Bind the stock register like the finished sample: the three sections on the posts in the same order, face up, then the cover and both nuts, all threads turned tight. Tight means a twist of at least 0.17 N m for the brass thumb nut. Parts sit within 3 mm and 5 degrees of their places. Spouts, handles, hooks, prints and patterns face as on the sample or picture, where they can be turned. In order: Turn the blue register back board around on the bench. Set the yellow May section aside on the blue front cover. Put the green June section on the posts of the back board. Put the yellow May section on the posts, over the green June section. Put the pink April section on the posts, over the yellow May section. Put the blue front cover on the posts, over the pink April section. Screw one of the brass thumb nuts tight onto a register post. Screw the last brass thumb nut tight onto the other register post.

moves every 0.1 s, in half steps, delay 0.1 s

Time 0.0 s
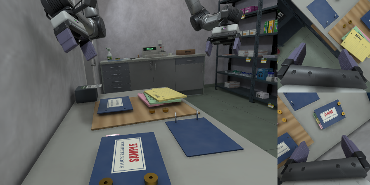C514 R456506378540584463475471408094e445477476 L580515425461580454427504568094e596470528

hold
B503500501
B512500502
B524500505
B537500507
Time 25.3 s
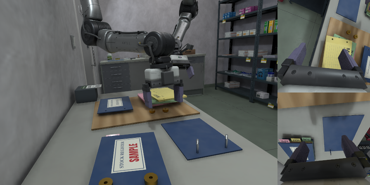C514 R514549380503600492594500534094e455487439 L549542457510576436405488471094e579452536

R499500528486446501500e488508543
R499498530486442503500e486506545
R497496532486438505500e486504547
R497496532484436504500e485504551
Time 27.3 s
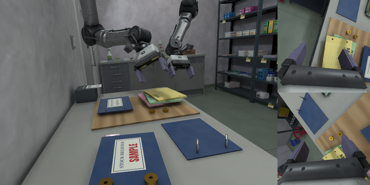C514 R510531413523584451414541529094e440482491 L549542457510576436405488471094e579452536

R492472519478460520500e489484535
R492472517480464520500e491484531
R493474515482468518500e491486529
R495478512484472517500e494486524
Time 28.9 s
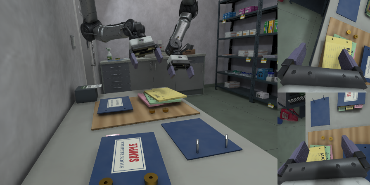C514 R507520421527576441405512472094e436476504 L549542457510576436405488471094e579452536

R495542536500500500471 L497514506500500500471
R493558552e497480530 L497518508
R492568562500500500460e505476537 L497520510500500500460
R492572564e509476535 L497520512500500500460
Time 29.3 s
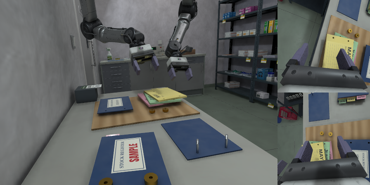C514 R506530429527576441405512472068e435473508 L549545458510576435405488471078e578453536

R492572562500500500460e513480531 L495520512500500500460
R493566558500500500467e520482528 L495518508500500500460
R495560554500498500461e524484524 L495518508502500500460
R496550544 L497514508502500500461
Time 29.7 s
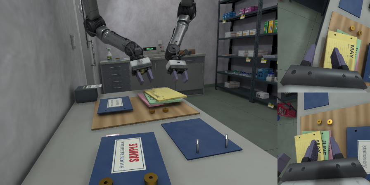C514 R505543440527576441405512472036e438469514 L548549460510576435405488471047e576454535

R495540534500500500472 L499512506500500500463
R496524522
R497512512 L500504502
R500504504
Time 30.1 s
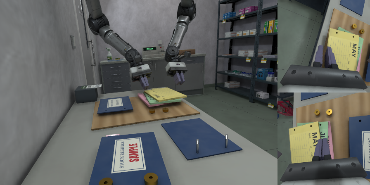C514 R504551447528576441405512471000e442466518 L548551461510576436405488471006e576455535

hold
hold
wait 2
R500500498
hold
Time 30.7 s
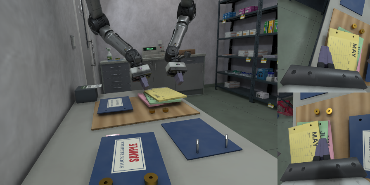C514 R504551448528576441405512471000e443466518 L548551461510576436405488471000e576455535

hold
hold
R500508502 L498510500
R500518502 L498520498
R504530502 L494530497
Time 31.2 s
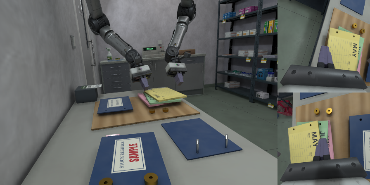C514 R504552448528576441405512471000e443466517 L547553461510576436405488471000e575456534

R506534503502500500500 L492536497
R510530503 L490534497
R508522503 L488524495
R512512505 L488514497
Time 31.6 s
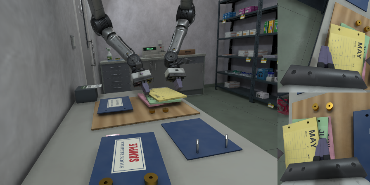C514 R505559448528576441405512471000e447468516 L546559460510576436405488471000e573460531

R514502505 L488506497
R510494505 L490496497
R510486505 L490484497
R510474503e499488514 L492472497
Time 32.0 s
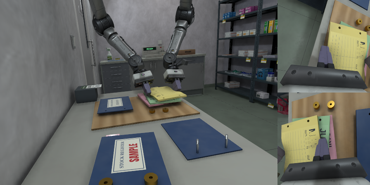C514 R507559449527576441405512471000e450468515 L544560460510576436405489471000e572461530

R506468503e493488515 L496468500
R504472500 L496472500
R502480500 L496480498
hold
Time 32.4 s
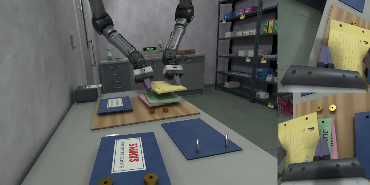C514 R507554449527576442405512471000e448466518 L544554460510576436405488471000e572458533

hold
hold
R500498502 L496500500500502502500
R494498499500502498500 L490500497
R482500498500504500500 L479500492500504502500
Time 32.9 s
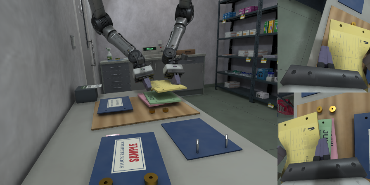C514 R507553449527576441405512471000e447466518 L544554460510576436405488471000e572458533

R468502495500506500500 L465502487500506502500
R450504493500510500500 L448504479500510500500
R434506492500514498500 L434506474500514500500
R423506491500516498500 L421506469500516502500
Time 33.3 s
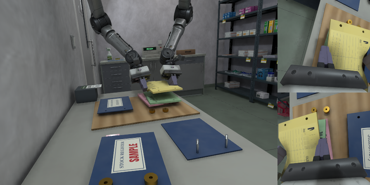C514 R501553448524576440404512476000e445465519 L538554457507576436404488475000e569460531

R417506488500516500500 L417506468500518502500
R413506488500518500500 L413506466500518502500
R411506488500518500500 L411506464500518500500
R413506488500518498500e481488508 L413506466500518500500
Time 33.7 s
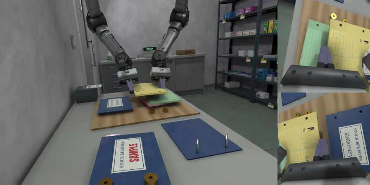C514 R484555446517576438402512487000e439463521 L521556451499576435402488487000e562465526

R415506488500518500500e483490508 L415506468500518502500
R423508491500516500500e486492505 L422506471500516502500
R430508492500514500500e486496501 L430510473500514500500
R438510492500512498500e492498499 L438510476500512500500
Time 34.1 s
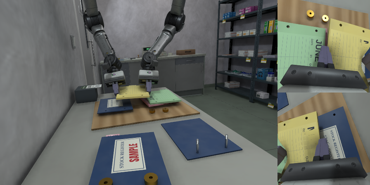C514 R467557444510576436401512499000e435461522 L504557445491576436401488499000e553471519

R448512493498510498500e496502500 L448512479500510500500
R462514494500508500500e504504498 L459514484500508502500
R474516496500506500500e510506497 L471516491500506502500
R488516497 L484516495
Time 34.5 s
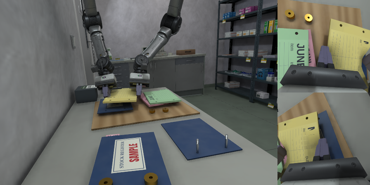C514 R455559443505576435401512506000e434461522 L493560441487576436401488506000e547474513

R496514500 L494514499502502500500
R500508500 L498510500
hold
hold
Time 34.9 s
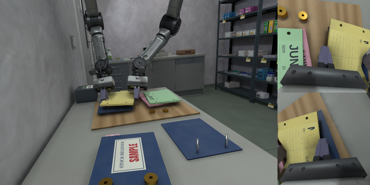C514 R453562443505576435401512507000e437462521 L491563440486576437401488508000e546476510

hold
hold
hold
L502500502
R500500500 L504500502
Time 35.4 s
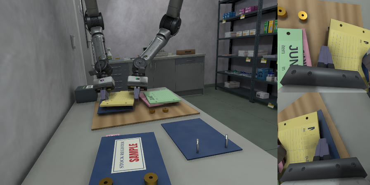C514 R453562443504576435401512507000e437462521 L491563440486576437401488508000e546476510

R496500500 L506500501
R492498499 L510500501
R490496499 L512498499
R490490499 L514490501
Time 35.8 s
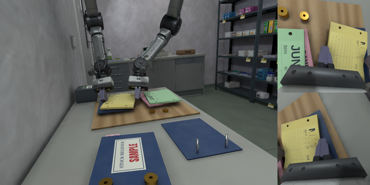C514 R452562443504576435401512507000e436462521 L492563440486576437401488508000e546476510

R490482499 L516482499
R496470502 L518472502
R512464503 L524466504500498500500e515482530
R540470506500496500500 L547468514500496500500
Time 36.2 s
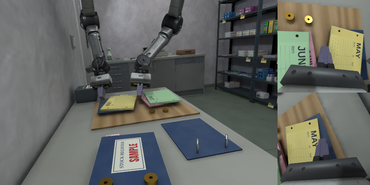C514 R451557443505576435401512507000e430461522 L495558440485576437401488508000e549474513

R566480508500492500500 L570476521500492500500
R589490510500490500500 L592486525498490500500
R601494513500490500500 L600494529498488500500
R607498514500488500500 L604498532500488500500
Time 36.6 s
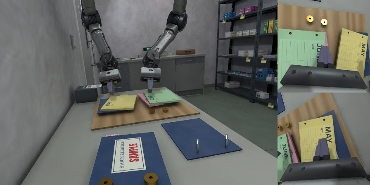C514 R465554445508576436401512502000e432459524 L510554444489576436401487502000e558470520

R605498514500488500500 L606500532500488500500
R601500511500488500500 L602498530500488500500
R595498511500490498500e562502498 L594498529500490500500e542470528
R579498509500492498500e554500499 L578498523500492500500
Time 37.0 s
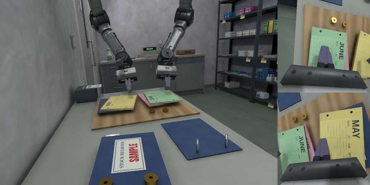C514 R486554447513576437401512494000e444461523 L532553450494576436401487494000e570464527

R561498510500494500500e540500498 L561500518500494500500
R536500505500494500500e520502496 L537500511500496498500
R520500502e510502497 L520500504500496498500
Re502502498 L506500503
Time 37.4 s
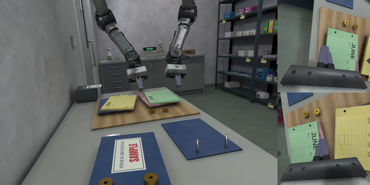C514 R498553448516576437401512489000e453461523 L543553453497576435401488490000e576460530

hold
hold
hold
R500510500 L498508500
R502520502 L498520500
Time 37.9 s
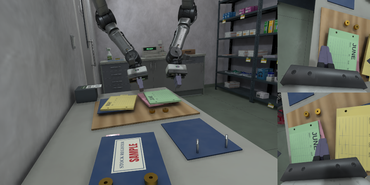C514 R498553448517576437401513489000e453461522 L543553453498576436401488489000e576459531

R504530500 L496532500498500500500
R506534503 L492536499
R508530503500500502500 L488534499
R510522501 L488524497
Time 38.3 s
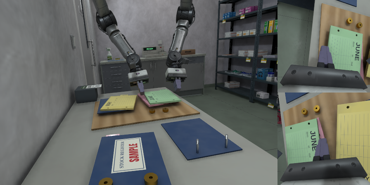C514 R499559448517576437401513489000e454464519 L542559453498576435401488489000e572462529

R512512501 L488514499
R512504501 L488504499
R510494503 L490494499
R512486503500500498500 L490484499
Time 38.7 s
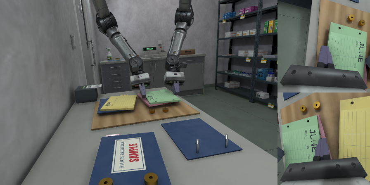C514 R500562448515576437401511489000e455466517 L541562453498576435401488489000e569464527

R510474503 L492474499
R504468502e500482518 L494468499500500502500
R504472500e491488513 L496472500
R502480500e485496507 L498480500
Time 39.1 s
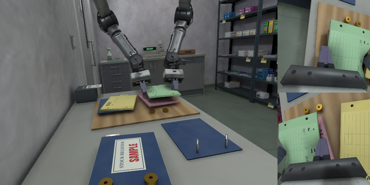C514 R502558449516576437401512489000e456463520 L540559453498576435401488489000e570462529

Re490500503
hold
hold
R502498496 L498498496
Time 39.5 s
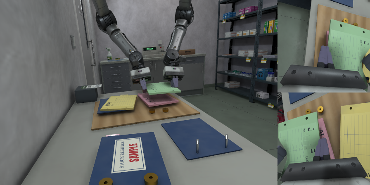C514 R502555449516576437401512489000e454463520 L539556453498576435401488489000e571461530

R505500490 L501500492
R506500476 L504500476
R510502461 L508502461
R514502439500498500500 L510502441500498500500
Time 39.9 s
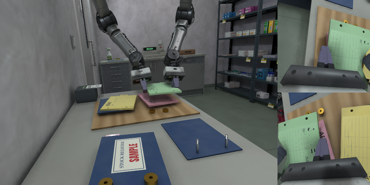C514 R502555446516576437401512489000e455464520 L540556450498576435401488489000e572462529

R517504423 L513502425
R518502409500498500500 L514502411500498502500
R521502404500496498500 L519502405500498502500
R519500399 L519502403500498500500
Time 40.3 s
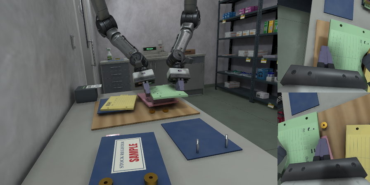C514 R505556429517576437401512488000e455471511 L543556434498576435402488488000e577469519

R520500397500496500500 L517502401500496500500
R522500398 L517500401
R522502398e510536417 L519500401500498500500e517532425
R519502399500498500500e514530415 L519502401500498500500
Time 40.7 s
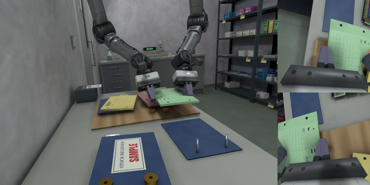C514 R509556408518576438402512486000e454481494 L546556413500576435402488486000e583477504

R519502401500496500500e512526413 L517502403
R519502405e512520415 L516502409500498500500
R518504413500498498500e516516419 L518504417500496500500
R517508425500498498500 L513508429
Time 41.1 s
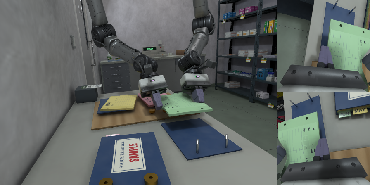C514 R512556388519576438402511484000e456486476 L550557394501576435402488484000e585483488

R514512437 L510512437
R511510449500498500500 L507512450
R508508461 L507510463
R504506476 L502506478500498502500
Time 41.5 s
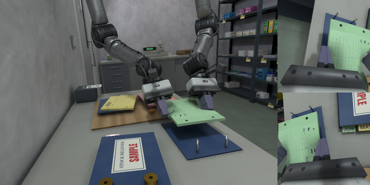C514 R515558375520576438402512483000e459488462 L552559382502576435402488483000e585485476

R503504490 L501502488
R502502498
hold
hold
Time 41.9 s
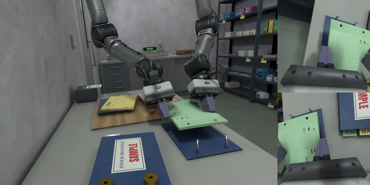C514 R515559373520576438402512483000e459488458 L552560379502576435402487482000e584486473

L500500500
R502498500
R503500494 L501502494
R505502486 L503502486
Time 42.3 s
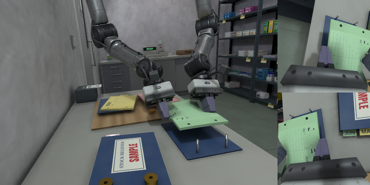C514 R515559373520576438402512483000e459488458 L552560379502576435402487482000e584486473

R507504472 L505502472500500500500
R509502463 L507504465
R510504461 L508504459
R509504463 L507506463
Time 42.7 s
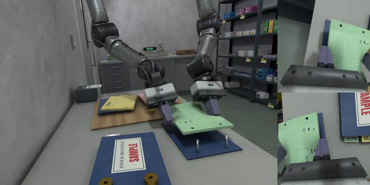C514 R516560367520576438402512483000e461488453 L553561374502576435402488482000e584486469

R507506472 L505506472
R504506482 L501506484
R503508494 L499506494
R502508498 L500508498
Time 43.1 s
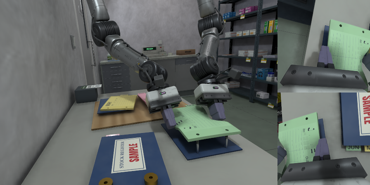C514 R517561362520576438402512483000e463487447 L554562368502576435402488482000e584486463

R502510500 L500510500
R502514500 L498512498
R502518500 L498518500
R500518500 L498518500
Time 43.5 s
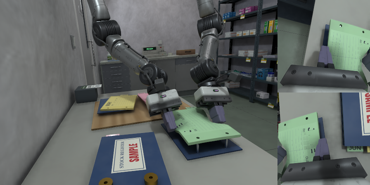C514 R517564362520576438402512483000e464486445 L554564368502576435402488482000e583487462

R500514500 L500516500
R500510500e495500487 L498510500
R502506500e493500489
Re494500495
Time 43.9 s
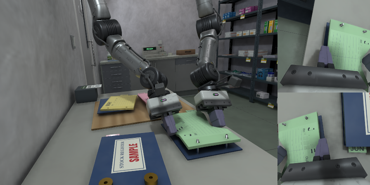C514 R517567361520576438402512483000e465486443 L554567368502576435402488482000e581487461

hold
L500500502
hold
hold
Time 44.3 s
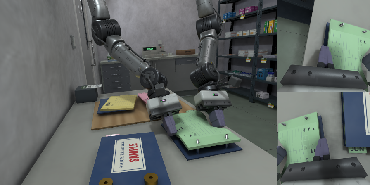C514 R517567361520576438402512483000e465486442 L554567368502576435402488482000e581487461

R500500500
L500500500
R496500500 L502500500
R494498499 L506500501
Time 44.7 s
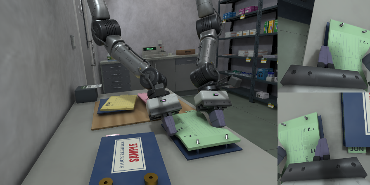C514 R517567361520576438402512483000e464486442 L554567368502576435402488482000e581487461

R490498499 L510498503
R490496497 L512496503
R488488497 L512488503
R486476499 L512476503e517496514
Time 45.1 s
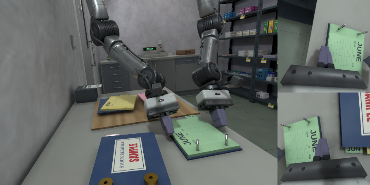C514 R515566361520576438402512483000e463486443 L556567369502576435402487482000e583487461

R481462508 L501462510
R476456522 L488454521500502500500
R460458544500504500500 L468454539500504500500
R446466565500506500500e446506585 L449462555500506500500
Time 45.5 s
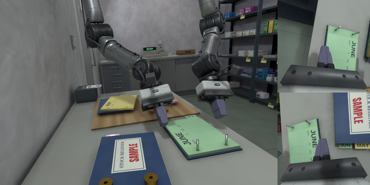C514 R511558364520576438402512483000e455488448 L556559372501576435402488483000e587486465

R432478582500508500500 L435476570500506500500
R428488588500508500500 L429486576500508500500
R425496589500508500500 L429494576500508500500
R425500589500508500500 L427498576500508500500e460498561
